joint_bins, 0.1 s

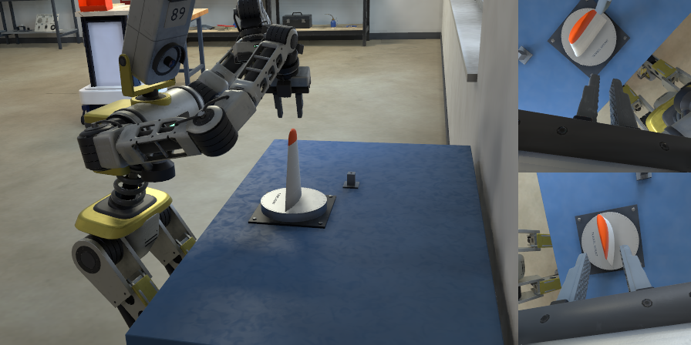R joints 100 2 -60 79 -77 100 -19, 380 104 277, -9 37 -92, 97 23 0, 38. L joints 151 59 -97 124 -44 91 21, 274 165 318, 22 -26 -94, -76 -65 0, 14. Torso joints 305. Base. Camera 958 -1252 681, -42 84 -36, 90 43 -5

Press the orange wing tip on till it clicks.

135 133 124 126 136 128 125 89 128 128 128 128 128 128 128 33 127 128 128 128
